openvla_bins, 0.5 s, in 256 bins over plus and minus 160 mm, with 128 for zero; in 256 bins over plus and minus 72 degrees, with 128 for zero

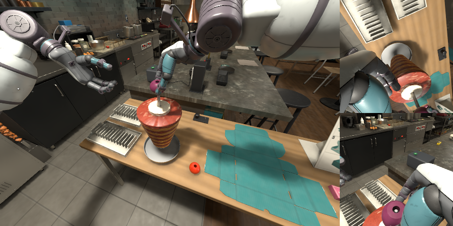R -41 -103 433, -45 72 53, -16 -65 74, 33, tips 23 21 153, 22 93 154, 9 56 79. L -226 -139 445, 98 18 -8, 8 -74 -67, 43, tips 22 -26 153, 30 -89 155, 6 -89 155. Base. Head 6 41. Camera 623, 0 -75 -66

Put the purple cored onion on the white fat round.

128 143 141 128 128 128 39 128 128 128 128 128 128 128 128 128 128 128 128 128 128 128 92 128 128 128 128 128 128 128 128 128 128 128 128 128 128
